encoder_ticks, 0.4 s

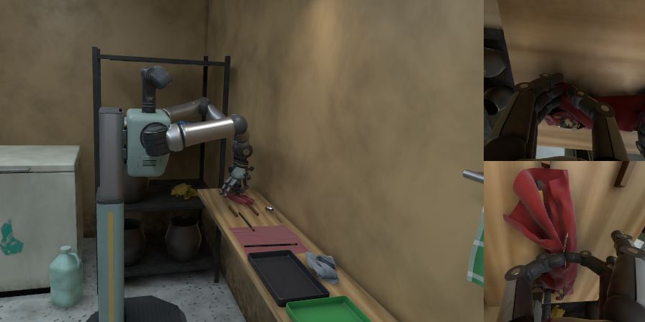R joints 103 -2 -114 77 -69 26 -25, 507 50 35, -14 0 -99, -96 -26 14, 0, tips 0 -8 127, 23 79 145, 0 8 131, -23 79 145. L joints 109 27 -125 98 -63 12 -110, 543 175 19, 1 3 -100, 2 -100 -3, 3, tips 0 12 144, 23 -10 146, 0 -9 147, -23 -10 146. Torso joints 709. Base. Camera -91 -1903 691, 29 93 -23, 96 -29 6
3218,2021,746,2928,1257,2341,1761,0,0,-8,127,23,79,145,0,8,131,-23,79,145,3284,2352,626,3164,1328,2181,799,3,0,12,144,23,-10,146,0,-9,147,-23,-10,146,709,0,0,2048

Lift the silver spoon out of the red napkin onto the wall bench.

3218,2020,746,2927,1257,2342,1759,0,0,-4,125,23,78,145,0,-2,125,-23,79,144,3277,2341,623,3154,1325,2179,799,0,0,4,141,23,-5,144,0,-4,145,-23,-6,145,709,0,0,2048
